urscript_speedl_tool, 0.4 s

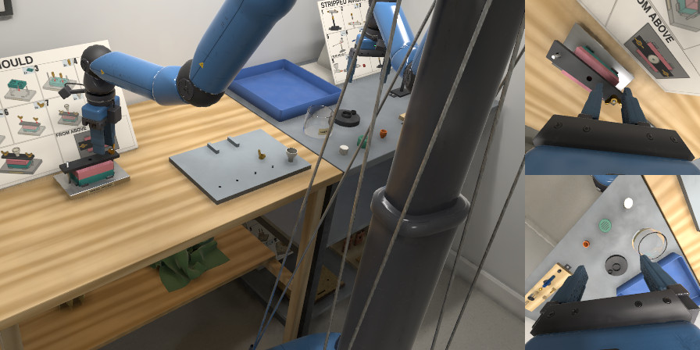R 368 646 1505, 0 100 0, -99 0 -16, 94. L -326 756 1194, 0 100 0, 32 0 95, 35. Base. Camera 844, 5 56 83, 100 -10 0

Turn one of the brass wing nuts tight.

speedl(in_tool([0.000, 0.000, 0.000, 0.00, 0.00, 0.00]), a=5) # right
rq_move(0) # right
speedl(in_tool([-0.035, 0.001, -0.001, 0.00, 0.00, 0.00]), a=5) # left
rq_move(159) # left
set_base([0.000, 0.000, 0.000])
